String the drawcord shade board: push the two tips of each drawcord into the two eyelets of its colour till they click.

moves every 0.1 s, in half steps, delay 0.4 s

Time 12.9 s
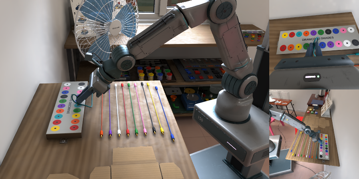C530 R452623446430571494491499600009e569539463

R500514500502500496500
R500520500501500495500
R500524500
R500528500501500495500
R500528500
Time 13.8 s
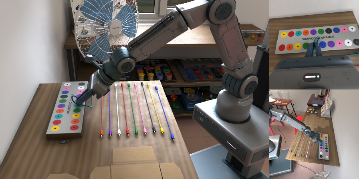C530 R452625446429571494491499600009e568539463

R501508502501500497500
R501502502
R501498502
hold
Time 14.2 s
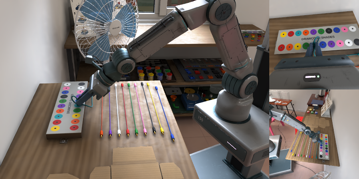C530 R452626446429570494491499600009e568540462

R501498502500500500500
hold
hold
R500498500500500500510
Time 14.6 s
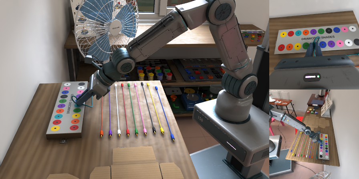C530 R452626446430571494490499600009e568539463

R500498500500500500505
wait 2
R500498500
R496486500
R490474499498500501500
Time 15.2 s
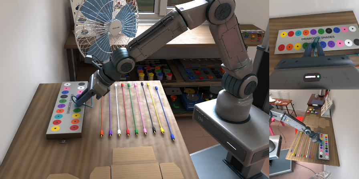C530 R452625446430571494490499600019e568539463

R488470500
R490474499
hold
R499496498500500500486
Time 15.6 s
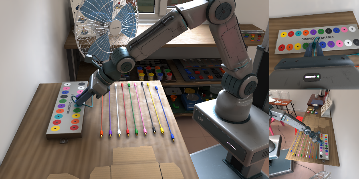C530 R452624446430571494490499600014e568539463

R500502500
R500502500
R498508501
R500514500499500498500
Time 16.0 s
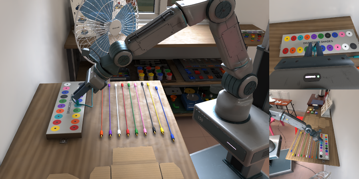C530 R450619446430571493490500600014e569539465

R501526502500500496500
R501538502501500495500
R500542500501500495500
R504540500502500492500
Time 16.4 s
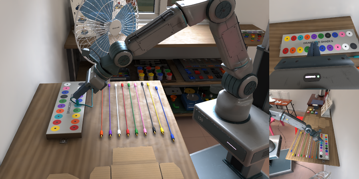C530 R450619446429570493490500600001e568539465

R503538498
R503536498
R502524499501500495500
R502512499501500497500
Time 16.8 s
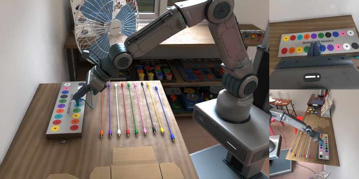C530 R449621446429570493490500600001e567539465

R501510497
hold
R501514497
hold
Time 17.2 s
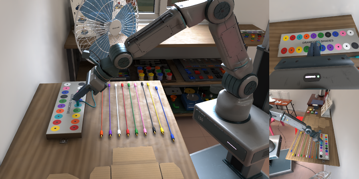C530 R449621446429570493490500600001e567539465

R501514497501500497518
hold
hold
hold
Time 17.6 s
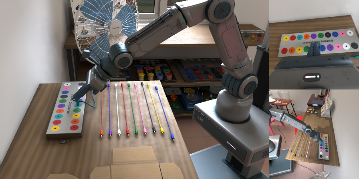C530 R449621446429570493490500600001e568539465

R501496502
R505494501
R511488503
R516480504
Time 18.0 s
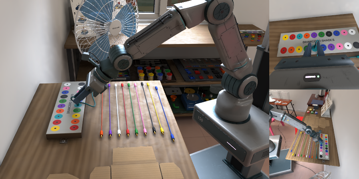C530 R450623445430571493490500600019e567540464

R520474506503498498500
R524470516513490490500
R523472530525478480500
R517476551540464469500
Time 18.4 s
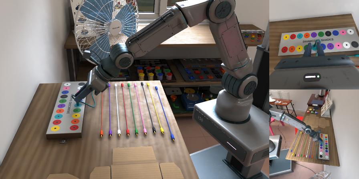C530 R451621446430571493490500600019e569539465

R512484563552452459500
R506494571563444450500
R503500578569438444500
R502504581572436442500
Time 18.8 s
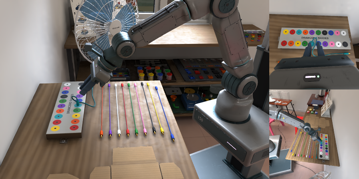C530 R456615450438578495479489597019e572536469

R502504583572436442500
R502508581573436444500
R502514581570438446500
R504522572566442450500
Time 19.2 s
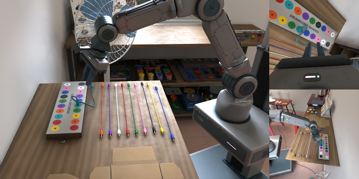C530 R457613466468594515435467568019e563540474

R503526562557450456500
R501528544541464468500
R502530529527476479500
R502528515514488492500
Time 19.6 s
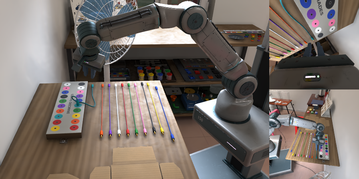C530 R458615482490585551403479516019e550551471

R502526503
R500520500
R500514500
hold
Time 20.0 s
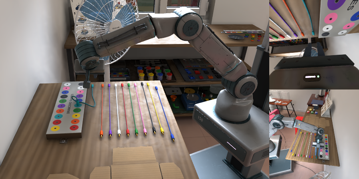C530 R458621491492571570401500489019e546555468

R499502498
hold
hold
R500504500500500500496
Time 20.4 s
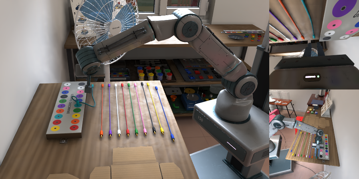C530 R458625491492571570401500489019e545556467

R500510500
R497516499499498498500
R497518499
R500520500
R500520500
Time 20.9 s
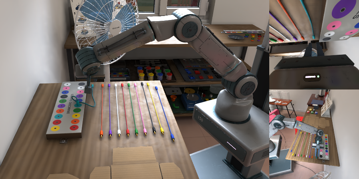C530 R458625491492571570401500489015e545556467

R500516500
R500514500
R504508500
R509506499
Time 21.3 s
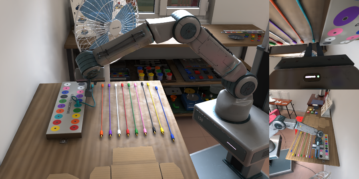C530 R458629491492571570401500488015e544558467

R510508501
R505514501
R501510502
hold
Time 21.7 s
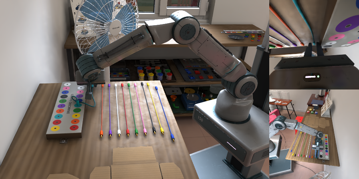C530 R458632491492571570401500488015e544558467

R500508500499500498485
hold
hold
hold
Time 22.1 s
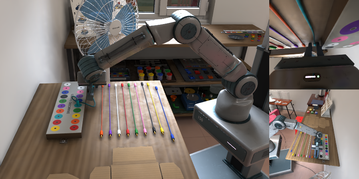C530 R459633491491571570401500488015e544558466

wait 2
R498504501
R498496501
R498484501
R500470500
R499462494498504504500
R495458484491508508500
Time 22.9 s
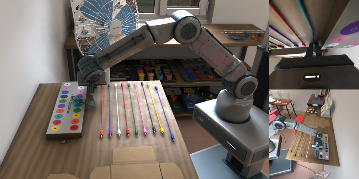C530 R460633491492571570401501488009e544558466

R489456467480518517500
R482456448468530524500
R474456427455542534500
R469460411446550542500
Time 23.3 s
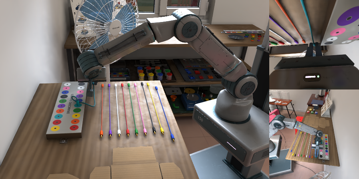C530 R459628490492572569401500489009e545556467

R468464402439554549500
R466472399435558551500
R465480397434560552500
R466490394434560552500
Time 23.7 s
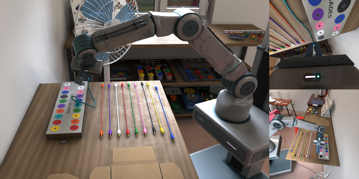C530 R456619480491583555402483511009e546556468

R466496394435558551500
R468500398437556550500
R472508405442552547500
R477512416446546542500
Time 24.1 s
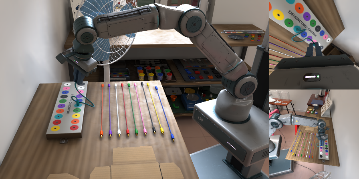C530 R448613460474594522427466559009e549552469

R481518434459536532500
R486526454472524524500
R494530475485514514500
R499528491
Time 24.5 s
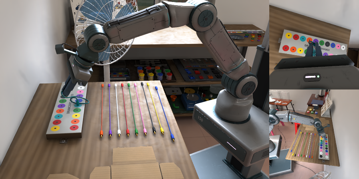C530 R442612439445584498469482593009e556547465

R500520500
R498518501
hold
R500504500
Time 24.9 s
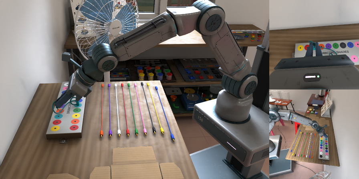C530 R439617428430571493490500600009e560547456

hold
hold
hold
R500502500497500499500
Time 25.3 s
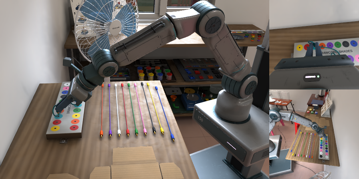C530 R438621428430571493491500600009e559548455

R500506500495500499500
R500508500496500500500
R500508500
R502508499
R500510500
R500512500
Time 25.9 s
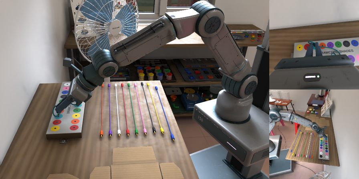C530 R438621428430571492491502600009e558548456

R502516499499500498500
hold
hold
hold
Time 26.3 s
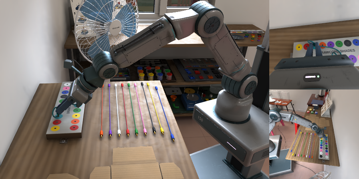C530 R438623428430571492491502600009e558548456

R500514500
R502518499500500496500
R502524499501500495500
R502528499
R502528499501500495500
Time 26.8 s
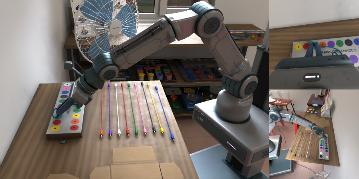C530 R438624428430571491491503600009e558549456

R500524500
R500524500500500493500
R500522500
R500514500502500496500
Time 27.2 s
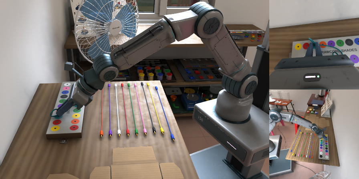C530 R439625428430571492491503600009e557549455

R500506500502500499500
R499500498500500500500
R499496498
hold
